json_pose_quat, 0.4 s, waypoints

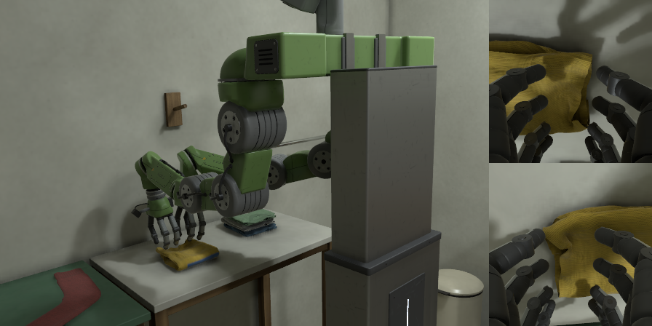R 597 55 54, -3 11 -99, -100 5 4, 49, tips 19 -33 147, 18 33 147, -18 33 147, -18 -33 147. L 602 143 55, -4 -11 -99, 100 -5 -3, 50, tips 19 33 147, 18 -33 146, -18 -33 147, -18 33 147. Base. Camera -649 823 579, 76 -62 -20, -64 -77 -4
{"right": {"position": [0.597, 0.055, 0.054], "rotation": [0.027, -0.687, 0.724, 0.052], "gripper": 0.049, "thumb": [0.019, -0.033, 0.147], "index": [0.018, 0.033, 0.147], "middle": [-0.018, 0.033, 0.147], "ring": [-0.018, -0.033, 0.147]}, "left": {"position": [0.602, 0.143, 0.055], "rotation": [0.026, 0.724, 0.687, -0.053], "gripper": 0.050, "thumb": [0.019, 0.033, 0.147], "index": [0.018, -0.033, 0.146], "middle": [-0.018, -0.033, 0.147], "ring": [-0.018, 0.033, 0.147]}, "base": [0.000, 0.000, 0.000]}

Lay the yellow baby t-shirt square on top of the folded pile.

{"right": {"position": [0.606, 0.054, 0.056]}, "left": {"position": [0.611, 0.143, 0.056], "rotation": [0.026, 0.724, 0.687, -0.052], "middle": [-0.018, -0.033, 0.146]}}
